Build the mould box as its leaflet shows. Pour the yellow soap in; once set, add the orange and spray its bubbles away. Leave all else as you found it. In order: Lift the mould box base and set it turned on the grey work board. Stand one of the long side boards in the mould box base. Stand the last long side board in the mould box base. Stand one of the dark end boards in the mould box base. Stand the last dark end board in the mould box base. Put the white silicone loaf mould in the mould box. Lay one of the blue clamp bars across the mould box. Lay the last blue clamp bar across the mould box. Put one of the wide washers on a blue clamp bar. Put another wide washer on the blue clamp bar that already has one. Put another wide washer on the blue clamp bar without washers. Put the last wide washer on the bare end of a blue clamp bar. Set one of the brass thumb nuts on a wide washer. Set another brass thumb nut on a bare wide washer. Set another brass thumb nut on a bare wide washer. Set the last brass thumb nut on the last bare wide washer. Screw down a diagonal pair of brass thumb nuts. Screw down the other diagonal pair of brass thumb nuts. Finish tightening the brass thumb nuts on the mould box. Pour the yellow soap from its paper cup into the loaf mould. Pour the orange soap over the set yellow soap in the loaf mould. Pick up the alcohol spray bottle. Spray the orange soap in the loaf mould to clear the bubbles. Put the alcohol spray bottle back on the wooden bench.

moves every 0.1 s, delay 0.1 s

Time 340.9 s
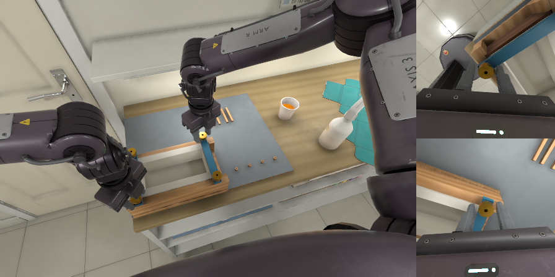C554 R496637351500600500568500573038e556530324 L452637299501600500533500594038e390540271 E484554

R500499499500448500500e498502501 L500499499500447501500e503498502
R500500499500448500500e498502500 L500500499500447501500e502496503
R501499499500447501500e499501500 L501499499500447500500
R501499499500447501500e498500500 L501499499500447500500e499504500
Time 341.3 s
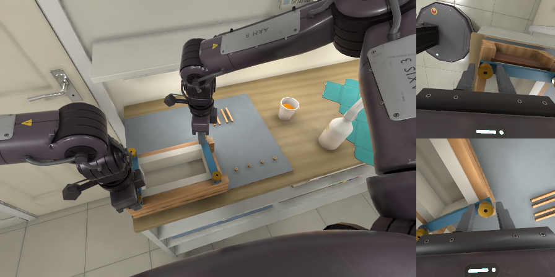C554 R496637351500600500494500600038e556531324 L452637299500600500454500589038e390540271 E484554

R500499499500447500500 L501499499500446500500e501496501
R500499498500447500500 L500499499500446500500
R500499499500448500500 L500499499500447500500e499504500
R501499499500451500500 L500500499500451500500
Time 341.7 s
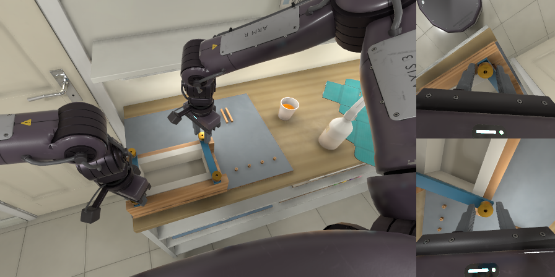C554 R496637351500600500424500565038e554528323 L452637299500600500404500527038e390541271 E484554

R501499499500469500500 L501500499500469500500
hold
L501499499
R501499499500500500462 L501499499500500500462
